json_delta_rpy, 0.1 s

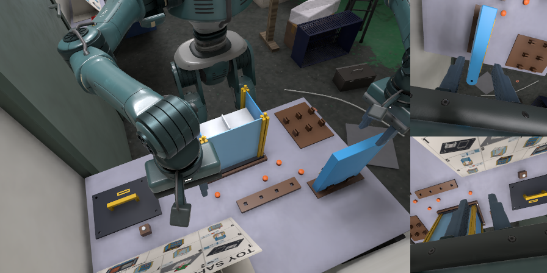R 605 -275 331, 0 0 -100, -6 -100 0, 32. L 604 171 270, 0 0 -100, -100 -1 0, 44. Base. Camera 797 -276 768, -57 13 -81, 35 93 -10

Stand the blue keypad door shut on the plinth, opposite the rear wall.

{"left": {"position": {"x": 0.1, "y": 0.1, "z": -5.3}}}
